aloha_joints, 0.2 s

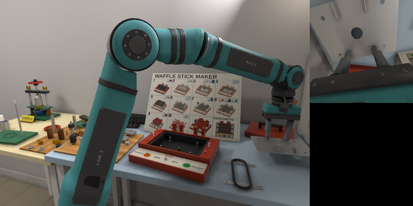R joints 64 15 91 0 74 -57, 386 -664 62, 0 0 -100, 12 99 0, 54. Camera -349 -310 368, 96 14 -24, 14 -99 -2
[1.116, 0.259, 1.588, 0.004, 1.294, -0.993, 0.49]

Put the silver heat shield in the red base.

[1.100, 0.145, 1.681, 0.003, 1.316, -0.934, 0.27]
